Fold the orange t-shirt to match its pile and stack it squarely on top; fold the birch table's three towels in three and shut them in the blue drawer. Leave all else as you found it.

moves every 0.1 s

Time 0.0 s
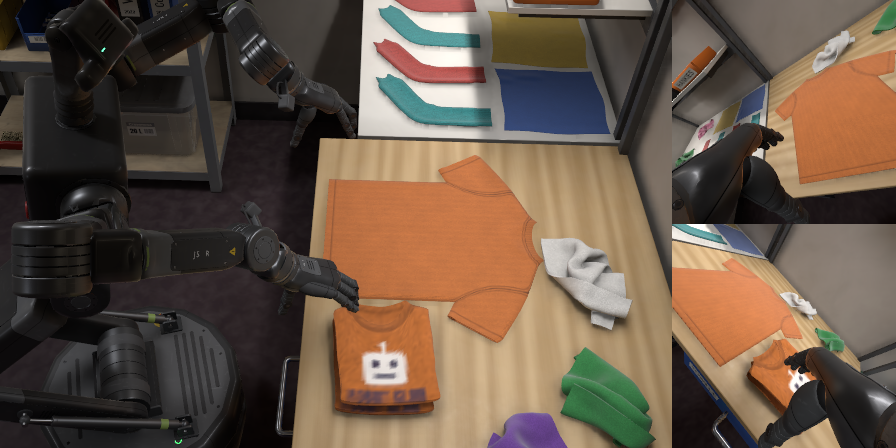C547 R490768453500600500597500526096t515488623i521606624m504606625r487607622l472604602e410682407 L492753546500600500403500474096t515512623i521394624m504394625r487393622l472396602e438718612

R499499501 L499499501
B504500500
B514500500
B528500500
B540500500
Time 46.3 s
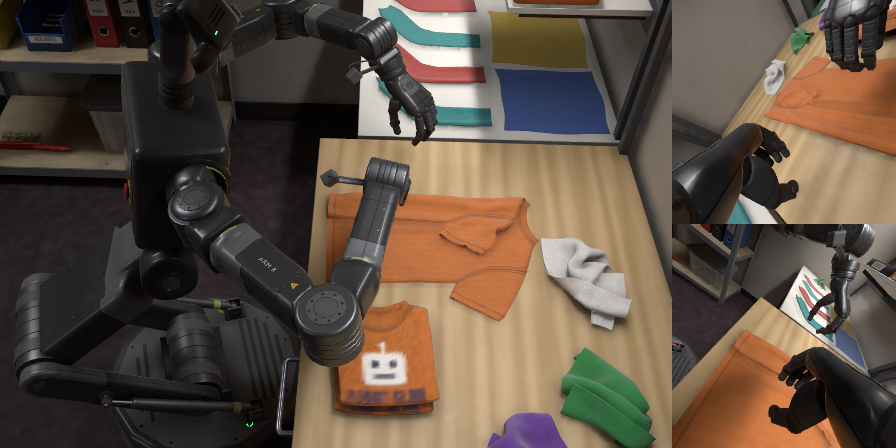C547 R519776514500600499513501599037t515521625i521572625m504572625r488573621l473575609e496732416 L537776574500600501420499561034t515478624i521429625m504428625r488428622l472426609e467745645

R499493500e500502501 L498492500e499503497
R498483500500500499500e499504502 L498483500500499499500e498503492
R498475500e499502503 L498474500e497498489
R498471500e499500505 L498471500e498493488
R499472501e500499506 L499472500e499491488
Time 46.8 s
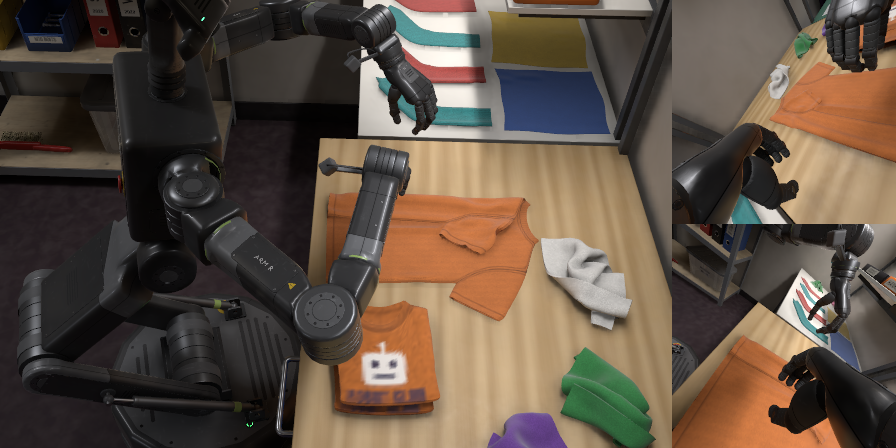C547 R519769514501600499513501599037t515521625i521572625m504572625r488573621l473575609e495733417 L537768574501600501420500560034t515478624i521429625m504428625r488428622l472426609e467744641

R500476501e499497506 L500477501e498491489
R500479501e499497506 L500480501e497492489
R500484501e498499507 L500485501e496494489
Re498505506 L499492500500500501500e497499490
L499499501e499503494
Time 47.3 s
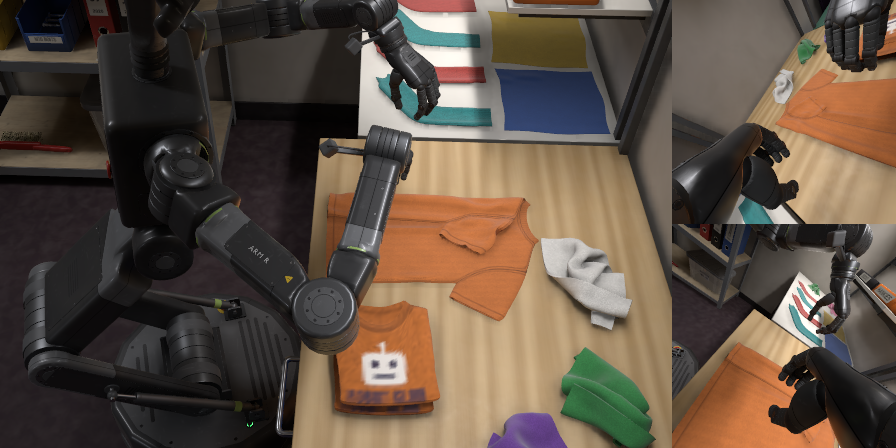C547 R519758514500600499513501599037t515521625i521572625m504572625r488573621l473575609e494732420 L537758574500600501420500560034t515478624i521429625m504428625r488428622l472426609e465741636

hold
hold
L499497500
hold
B500500498
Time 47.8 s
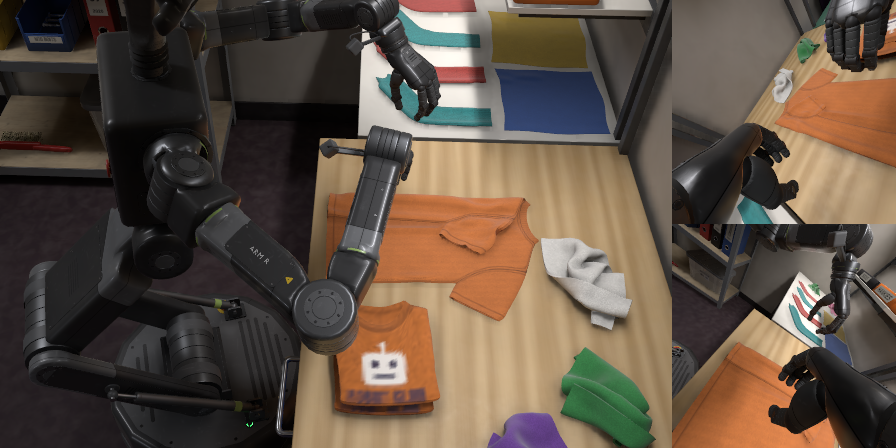C547 R520759514500600499513501599037t515521625i521572625m504572625r488573621l473575609e494733420 L537758574499600501420499560034t515478624i521429625m504428625r488428622l472426609e465742635

R499499500500500501500 B500500490
B500500477
B500500464
B500500452
B500500442
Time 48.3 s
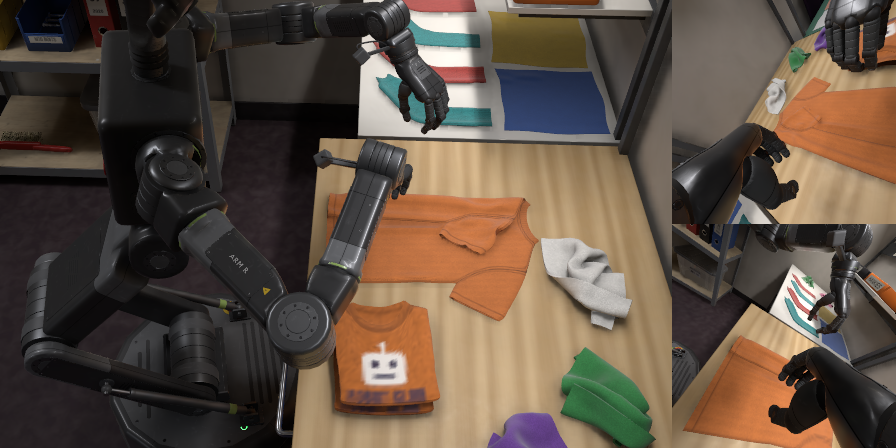C547 R518759503499600499523501597037t515521625i521572625m504572625r488573621l473575609e483733413 L541758561500600501427499568034t515478624i521429625m504428625r488428622l472426609e476742629

B500500434
B500500429
B500500426
B500500426
B500500428
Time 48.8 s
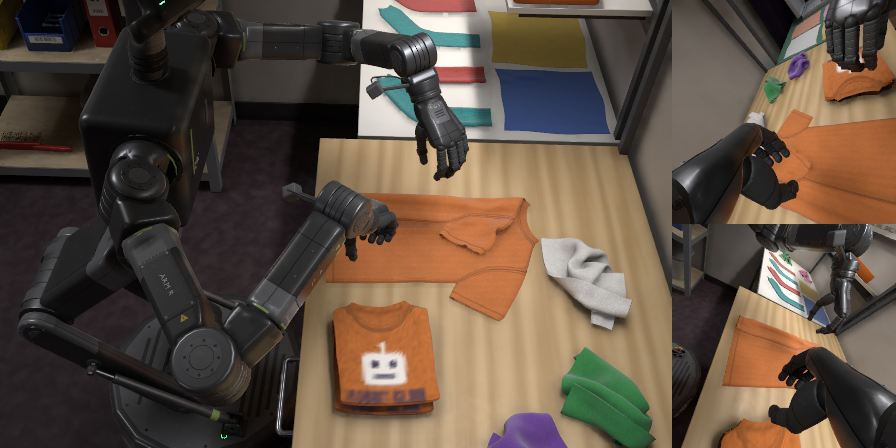C547 R508759476499600500548501588037t515521625i521572625m504572625r488573621l473575609e451733398 L546758525500600501447499585034t515478624i521429625m504428625r488428622l472426609e501742609

B500500432
B500500441
B500500450
B500500462
B500500475
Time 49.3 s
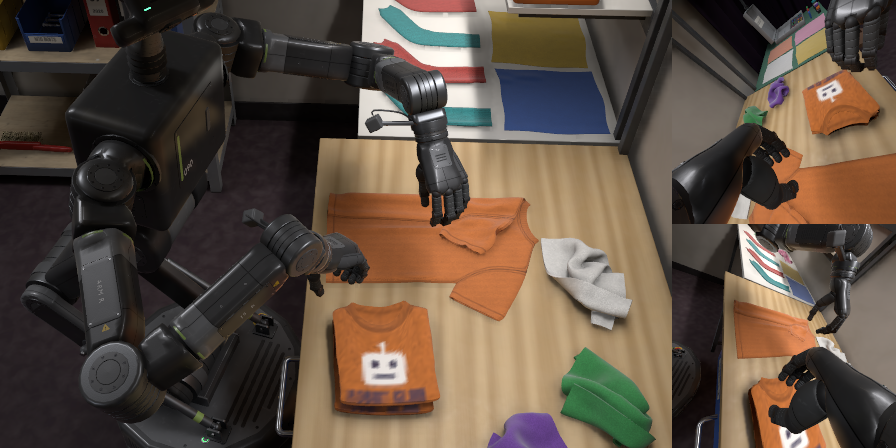C547 R495759458499600500565501576037t515521625i521572625m504572625r488573621l473575609e423733393 L542758498500600501466499594034t515478624i521429625m504428625r488428622l472426609e516742589

B500500489
hold
hold
R500500508500498500500t500504500i500496500m500496500r500496500l500496500 L504502497t500497500i500503500m500503500r500503500l500503500 B500500500
R500502515500495500500t500511498i500494499m500497499 L509505492t501489498i500506499
